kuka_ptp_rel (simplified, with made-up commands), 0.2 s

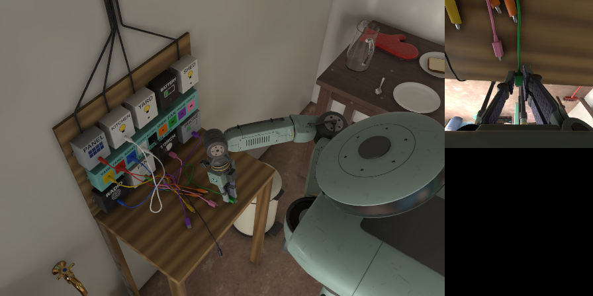R joints 76 100 -84 127 110 -97 -132, 547 -82 48, -20 -1 -98, 6 -100 0, 15. Torso joints 604. Base. Camera 81 568 1250, 39 -51 -77, -80 -60 0

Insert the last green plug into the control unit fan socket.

PTP_REL {A1 -1.87, A2 2.71, A3 3.35, A4 -5.21, A5 3.90, A6 -2.45, A7 -0.05}
GRIP(0.5)
SET_torso({t1 2.2})
